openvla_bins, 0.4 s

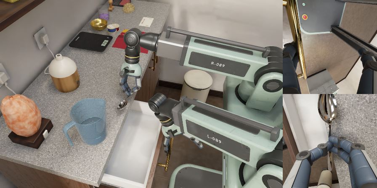R -47 -7 933, -7 85 52, -90 -27 33, 0, tips 0 -1 142, 12 5 145, -12 5 145. L 177 228 893, 46 80 39, 85 -28 -45, 126, tips 0 73 145, 12 -71 147, -12 -73 146. Camera 861, 1 -69 -72

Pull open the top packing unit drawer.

163 165 123 117 132 122 0 128 128 128 128 128 128 128 128 128 128 128 128 128 128 128 253 128 128 128 128 128 128 128 128 128
